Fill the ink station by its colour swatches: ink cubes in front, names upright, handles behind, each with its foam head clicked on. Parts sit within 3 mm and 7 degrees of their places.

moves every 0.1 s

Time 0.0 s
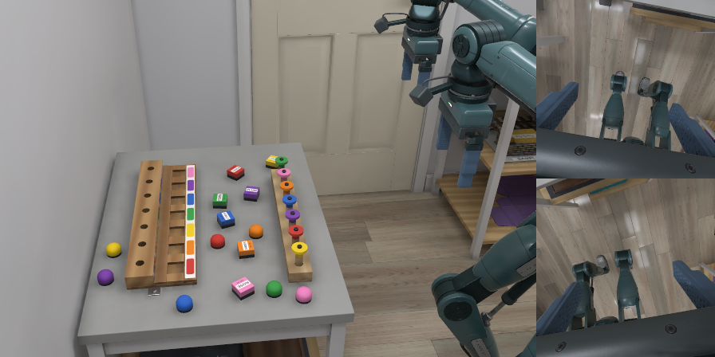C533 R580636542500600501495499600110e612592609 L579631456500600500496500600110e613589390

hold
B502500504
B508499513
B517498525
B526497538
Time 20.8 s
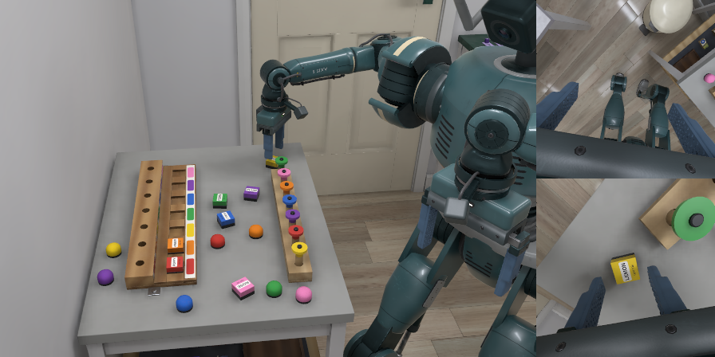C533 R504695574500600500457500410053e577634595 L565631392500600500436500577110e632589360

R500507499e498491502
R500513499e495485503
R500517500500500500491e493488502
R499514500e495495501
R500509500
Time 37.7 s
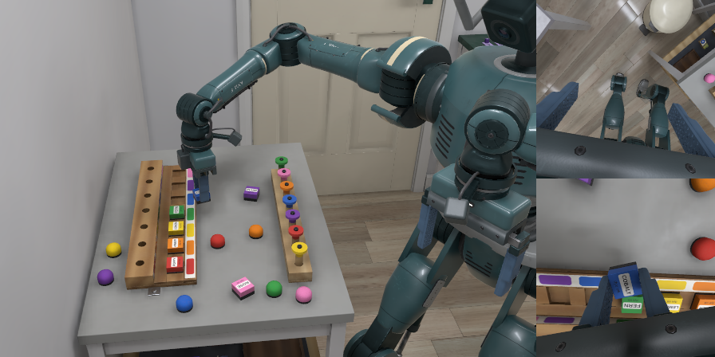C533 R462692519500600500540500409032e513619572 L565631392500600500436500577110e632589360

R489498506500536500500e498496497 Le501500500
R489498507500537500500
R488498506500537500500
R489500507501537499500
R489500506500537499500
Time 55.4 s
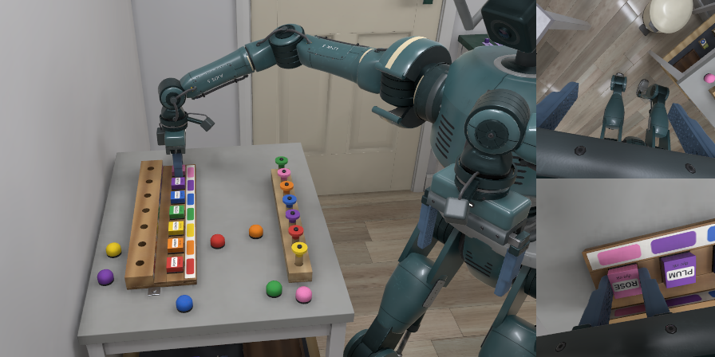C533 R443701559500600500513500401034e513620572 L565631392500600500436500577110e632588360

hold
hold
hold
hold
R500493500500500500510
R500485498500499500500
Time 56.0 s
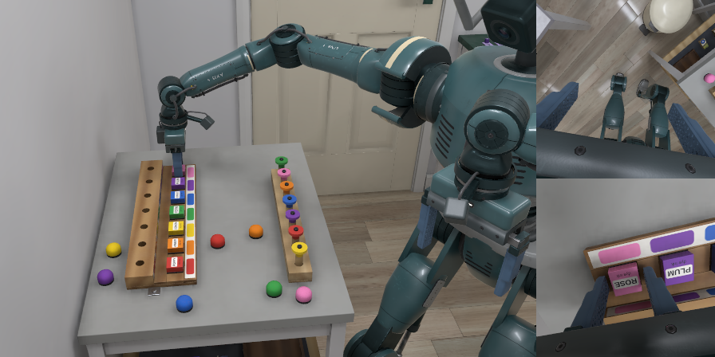C533 R443700559500600500513500401043e513620573 L565631392500600500436500577110e632588360

R500479490500491499500
R500478481501482498500
R500482470501474497500
R499486462502468496500
R498490460503465496500
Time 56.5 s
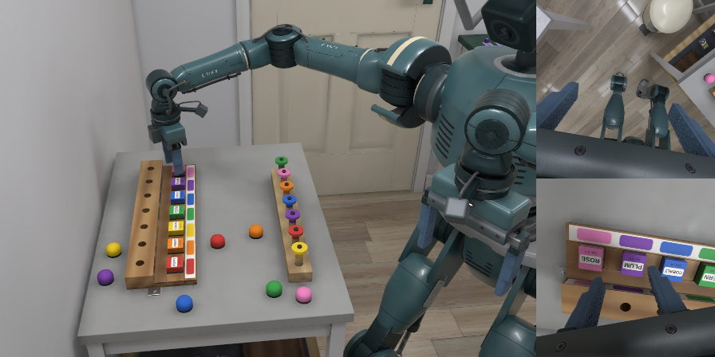C533 R443689544505600504555500416053e510619569 L565631392500600500436500577110e632588360

R497492460503464496500
R497494459503464497500
R496495459504464498500e483495474 Le500500500
R494496460504465498500
R493497460504465499500
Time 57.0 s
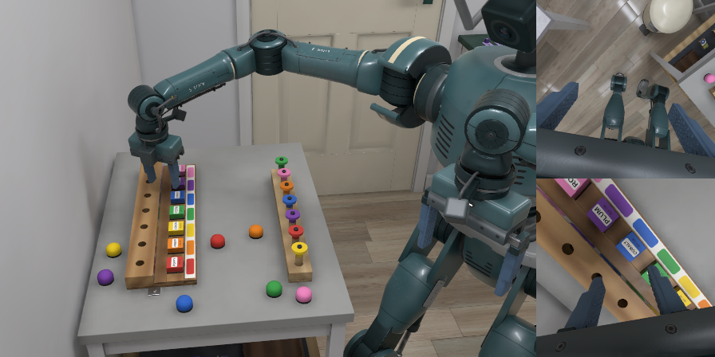C533 R440686521505599515595500470053e501618555 L565631392500600500436500577110e632588360

R492499460504464500500
R490499460505465500500
R488499459505465501500
R487500459504464501500
R486501461504465502500
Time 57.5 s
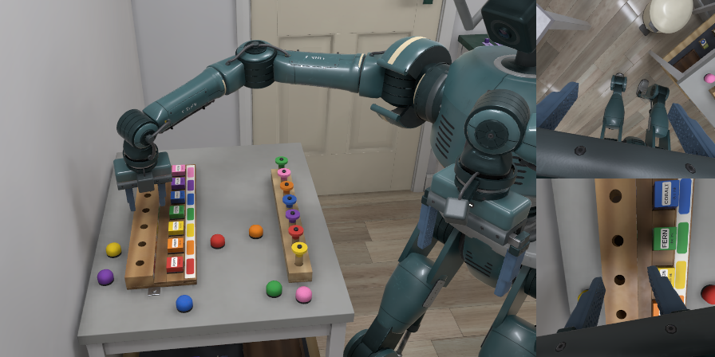C533 R434686499491597522593500538053e494618538 L565631392500600500436500577110e632588360

R484502459504464503500
R483503459504465504500
R482503459503465504500
R480505459502464504500
R479507459502464505500
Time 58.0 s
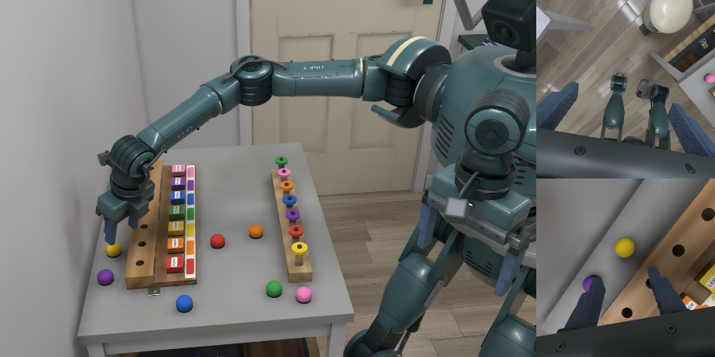C533 R424688476472595516548500588053e492620521 L565631392500600500436500577110e632588360

R481510462502467505500
R484511467501472504500
R489513479500482503500
R495513491500492502500
R498509498500497501500
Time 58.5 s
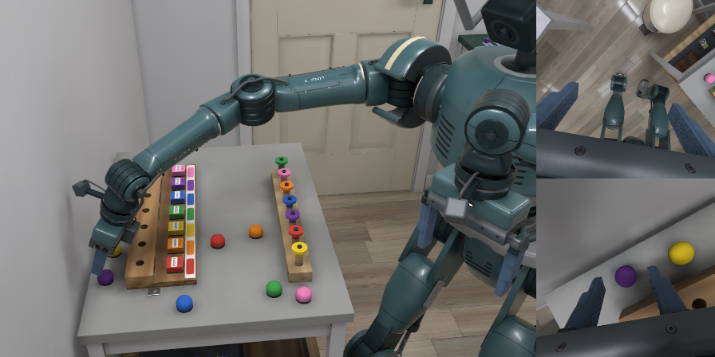C533 R418695464463593506514500599053e493625509 L565631392500600500436500577110e632588360

hold
R500500500
hold
R500500500500499500500
R500500500500496500500
R500501499499492500500
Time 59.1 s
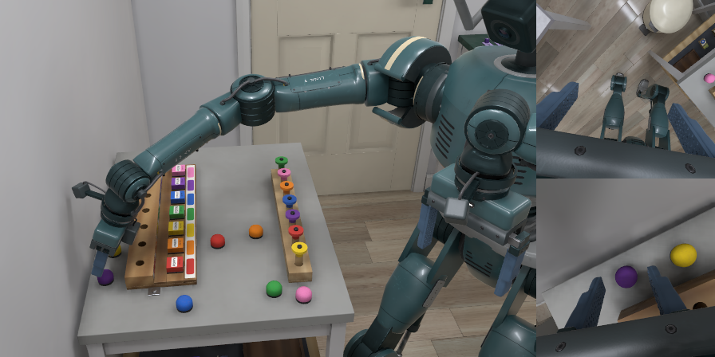C533 R418695464463593504509500600053e493625510 L565631392500600500436500577110e632588360

R499505499499486500500
R499510499500482500500
R500515499500486500500
R500518499500494500491
R500516500500498500500
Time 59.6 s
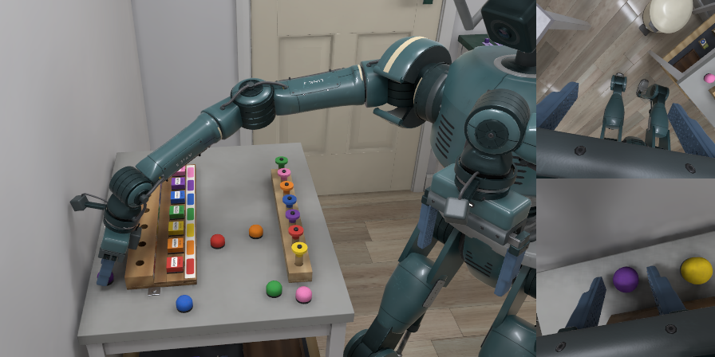C533 R418701463463593495488500599051e493629512 L565631392500600500436500577110e632588360

R500511500500500500469
R500505500
hold
hold
hold
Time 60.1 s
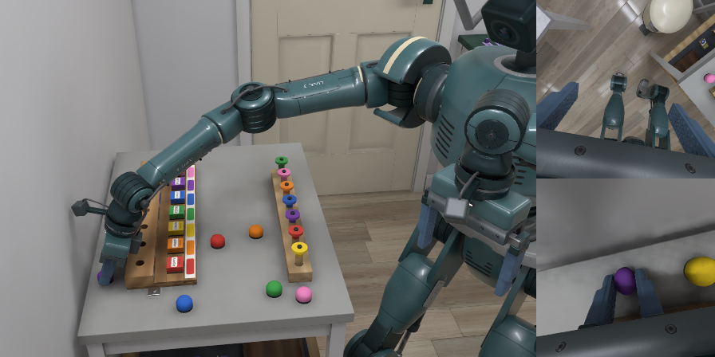C533 R418704463463593495488500599024e493630511 L565631392500600500436500577110e632588360

hold
hold
R500491500
R503481501500501500500e497485509
R514469505500505500500
R527463510500510500500
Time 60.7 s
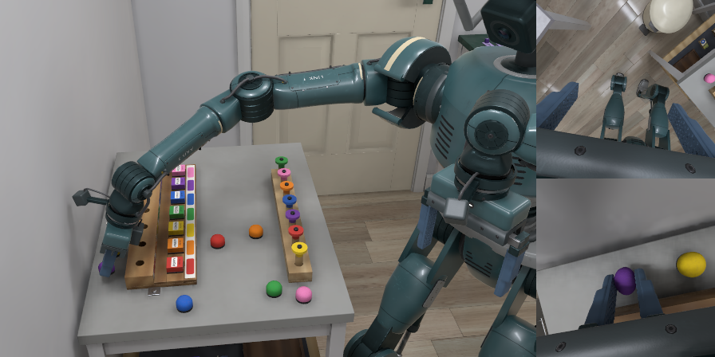C533 R420696464463593497491500600023e492624517 L565632392500600500436500577110e632589360

R540464515500515500500
R551469518501520499500
R556476520501522499500
R558481521501522499500
R559485522501523499500
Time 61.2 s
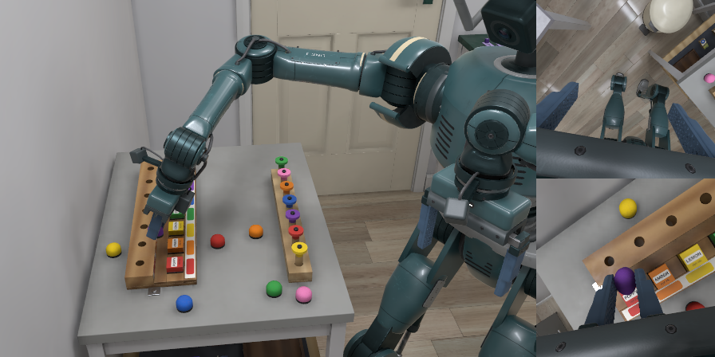C533 R447680473464593510526500596023e494613537 L565631392500600500436500577110e632589360

R559488522501524499500
R561490522500524499500
R562492522500524499500e505497513
R560495521501524499500e504495511
R560497522501524499500
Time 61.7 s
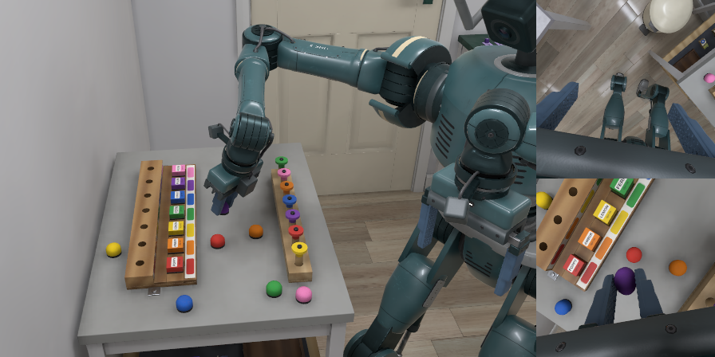C533 R480675485471593524565501576023e497611547 L565631392500600500436500577110e632589360

R561500522501525499500
R561503522501525499500
R555507520501522499500
R547511517501519500500
R530514510501512500500
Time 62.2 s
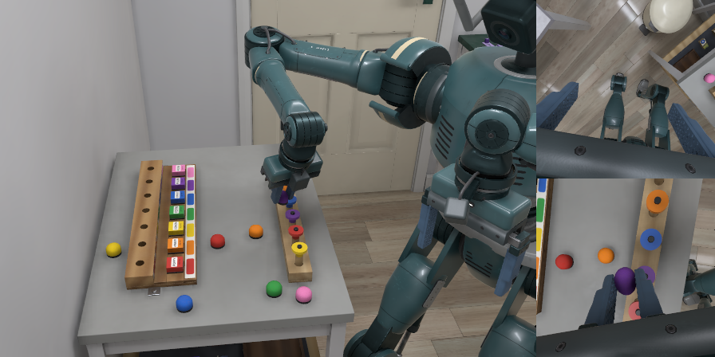C533 R510677496483593533590501543023e498614549 L565631392500600500436500577110e632589361

R515514504500506499500
R505509501
hold
hold
hold
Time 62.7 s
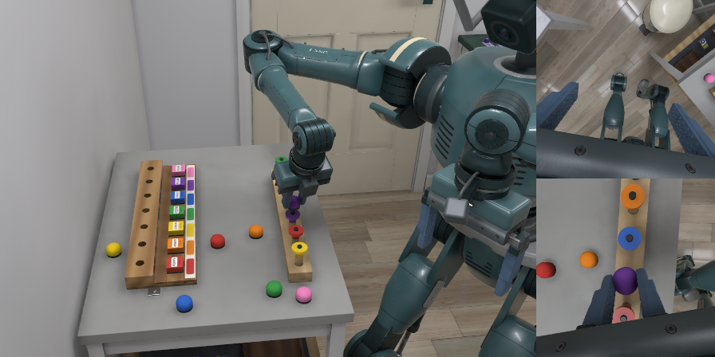C533 R514681497486593534593500538027e498616549 L565631392500600500436500577110e632589361

hold
hold
R500502499
R499505498
R499508499
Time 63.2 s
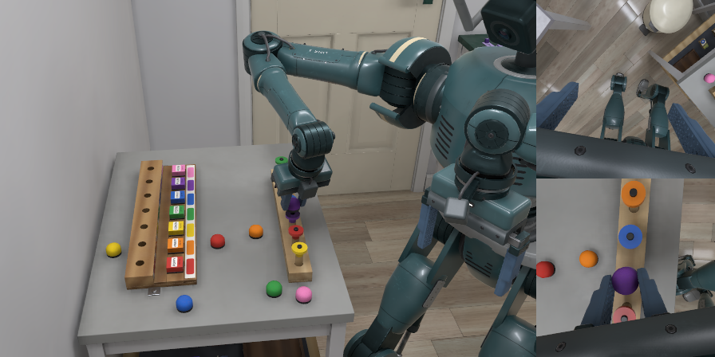C533 R514682497486593534593500538029e498616548 L565631392500600500436500577110e632589361

R500509500
R501508500
R500506499
R500503499
R500501500
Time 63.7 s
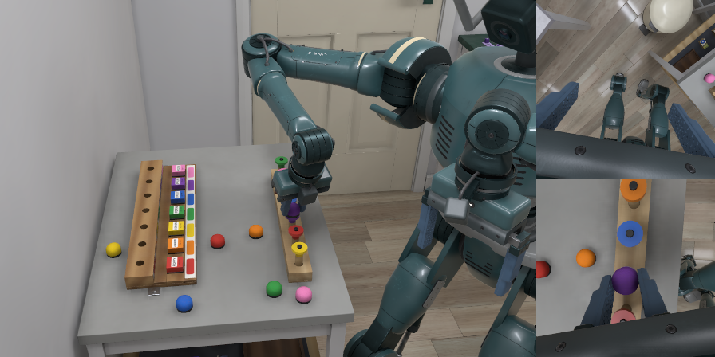C533 R514685497486593534593500538029e497617547 L565631392500600500436500577110e632589361

hold
hold
R500503500
R500505500
R500507500
R500508501
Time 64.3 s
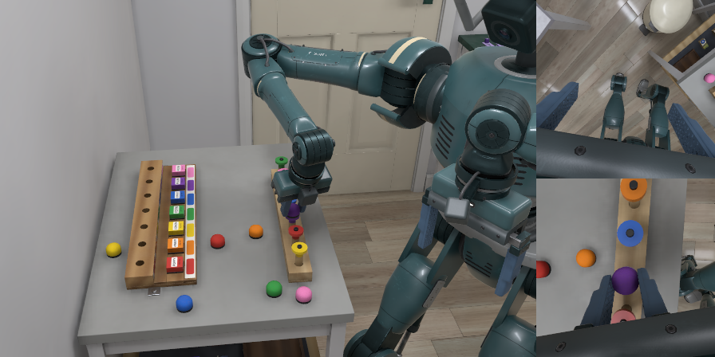C533 R514686496485593535592500538029e497617547 L566631392500600500436500577110e632589361

R500508501e500500500
R500507501e501499499
R500502501
R500496502
R500491502
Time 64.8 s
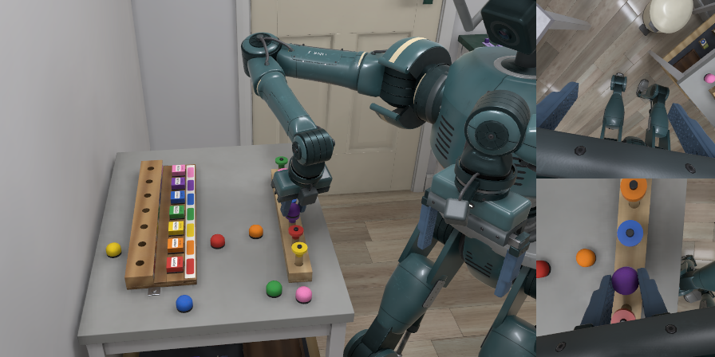C533 R514686496486593534592500538029e497617547 L565632392500600500436500577110e632589361

R501487501
R500491500
hold
R500500500
hold
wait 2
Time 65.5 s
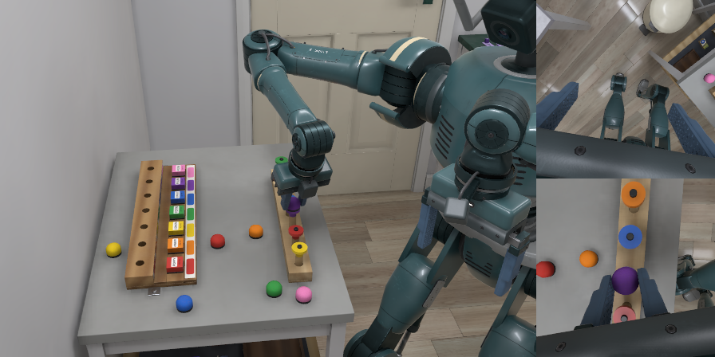C533 R514682497486593534593500538029e498615548 L565631392500600500436500577110e632589361

R500493500
R498485501
R489479506500499500500
R477477512501498500500
R463479519500497500500
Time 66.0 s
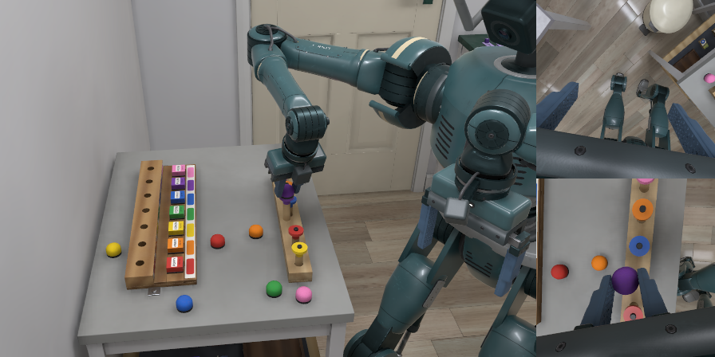C533 R510675499486593534592500539029e500613554 L565631392500600500436500577110e632589361

R453485525500496500500
R449490528500495500500
R447492528500495501500
R446494528500495501500
R446496528500495501500
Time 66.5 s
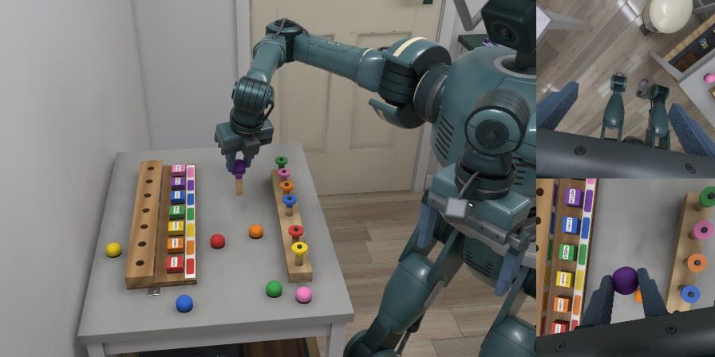C533 R481667514483593533588500547029e510616569 L565631392500600500436500577110e632589361

R447498527500495501500
R446500527500495501500
R445502527500495501500
R445503528500495501500e496497495
R446504527500495501500e493496491
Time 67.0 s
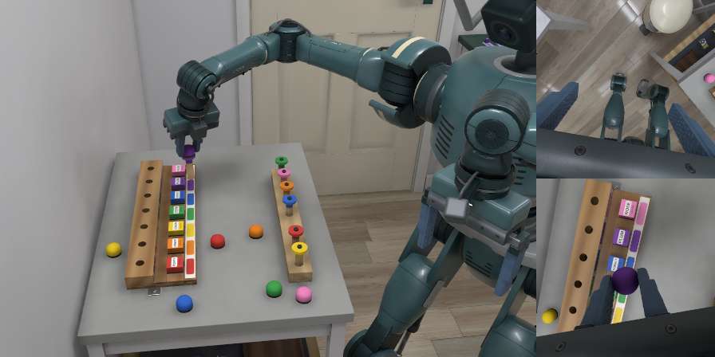C533 R451667530481593531584499554029e511616570 L565631392500600500436500577110e632588360

R447507526500495501500e491495487
R451512523500496501500
R457514520500496502500
R473516513
R487514505
